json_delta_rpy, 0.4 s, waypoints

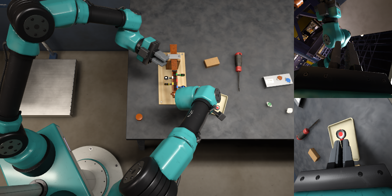R 777 -100 117, 59 -24 -77, -75 -53 -40, 5. L 684 133 231, 36 -93 3, 59 25 77, 13. Camera 399 -198 1041, 17 27 -95, 85 -53 0

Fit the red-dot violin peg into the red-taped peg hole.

{"right": {"position": {"x": -33.7, "y": 14.3, "z": 32.8}, "rotation": {"roll": 3.3, "pitch": -9.9, "yaw": 9.2}, "grip": 0.00}, "left": {"position": {"x": 56.8, "y": -43.6, "z": 0.1}, "rotation": {"roll": 15.5, "pitch": -22.7, "yaw": -22.1}}}
